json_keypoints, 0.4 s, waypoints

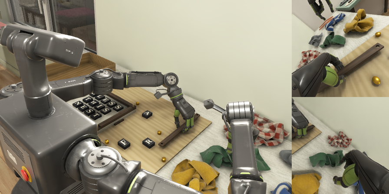R 482 -385 157, 0 0 -100, 100 -2 0, 29, tips 15 16 124, 15 77 126, 6 43 74, -10 40 66, -22 39 59. L 575 -122 35, 0 1 -100, 1 100 1, 17, tips 15 -31 124, 23 -63 125, 6 -62 126, -10 -40 63, -21 -40 57. Base. Camera -211 -552 724, 66 54 -52, 66 -75 5
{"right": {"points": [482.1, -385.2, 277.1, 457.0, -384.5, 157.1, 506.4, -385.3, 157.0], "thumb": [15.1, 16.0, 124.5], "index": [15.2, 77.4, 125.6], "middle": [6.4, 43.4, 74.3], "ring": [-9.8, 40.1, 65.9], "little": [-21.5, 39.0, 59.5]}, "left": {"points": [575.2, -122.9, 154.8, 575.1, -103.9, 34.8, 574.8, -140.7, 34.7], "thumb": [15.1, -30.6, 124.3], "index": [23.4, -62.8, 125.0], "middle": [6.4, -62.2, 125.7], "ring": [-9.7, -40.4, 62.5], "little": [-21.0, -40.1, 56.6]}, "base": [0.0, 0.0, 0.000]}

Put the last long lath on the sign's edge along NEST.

{"right": {"points": [481.9, -385.3, 277.0, 456.6, -384.5, 157.1, 506.4, -385.4, 156.9], "thumb": [15.2, 16.0, 124.4], "index": [15.3, 76.8, 125.4], "middle": [6.4, 43.4, 74.4], "ring": [-9.9, 40.0, 66.0], "little": [-21.3, 39.0, 59.5]}, "left": {"points": [553.9, -88.7, 197.9, 555.2, -76.6, 78.0, 552.0, -98.8, 77.8], "thumb": [16.1, -42.6, 121.3], "index": [22.8, -58.6, 124.1], "middle": [5.8, -55.9, 123.2], "ring": [-9.7, -40.9, 58.3], "little": [-21.1, -40.7, 53.7]}, "base": [-0.1, -0.1, 0.000]}
